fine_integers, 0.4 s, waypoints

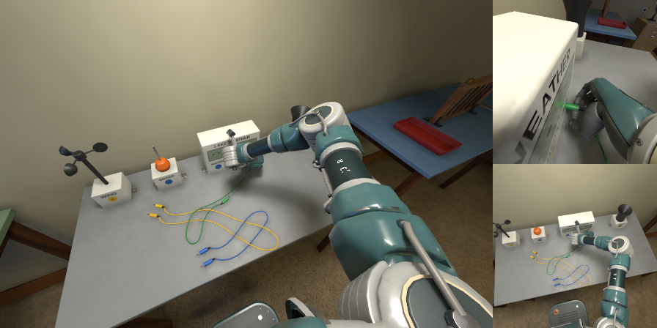R 641 -286 31, 48 -5 -87, -12 -99 -1, 3, tips 15 34 106, 18 59 108, 7 45 62, -10 42 56, -22 42 51. Base. Head -24 48. Camera 126 -36 648, 61 -27 -74, -41 -91 0
64067,-28618,3142,30106,-1837,7831,267,1534,3431,10624,1826,5892,10829,653,4505,6249,-1007,4247,5617,-2186,4175,5108,0,0,0,-4183,8355

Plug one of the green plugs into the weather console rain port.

62297,-27898,4664,29915,-2475,7877,1276,1696,2770,10639,1729,6650,10720,653,4305,6949,-1007,4147,6017,-2086,3875,5408,13,0,1,-4183,8350
